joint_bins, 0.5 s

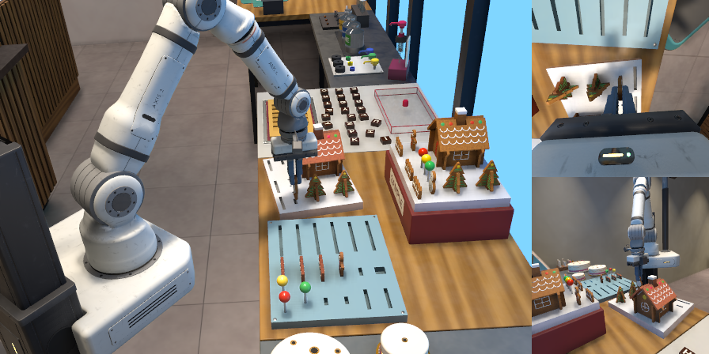R joints 11 33 113 0 34 -59, 541 -92 78, 0 0 -100, -75 66 0, 7. Torso joints 506. Base. Camera -428 -853 874, 63 56 -54, 64 -77 -6

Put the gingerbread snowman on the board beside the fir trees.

126 131 127 127 126 129 1 128 128 128 128
